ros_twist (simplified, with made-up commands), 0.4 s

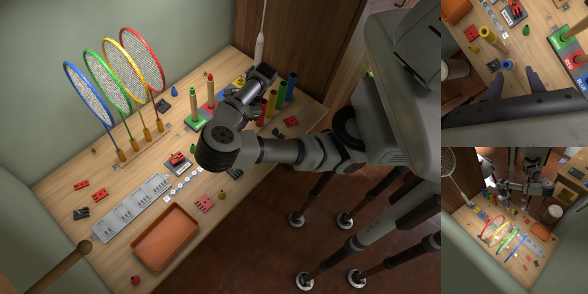R 519 -222 178, 37 17 -92, 42 -91 0, 48. Base. Camera 574 429 1092, 0 -52 -85, -100 0 0

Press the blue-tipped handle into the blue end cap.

twist: {linear: {x: 0.043, y: 0.034, z: -0.077}, angular: {x: 0.03, y: -0.07, z: -0.04}}
gripper: {position: 0.048}
cmd_vel: {linear: {x: 0.000, y: 0.000}, angular: {z: 0.000}}
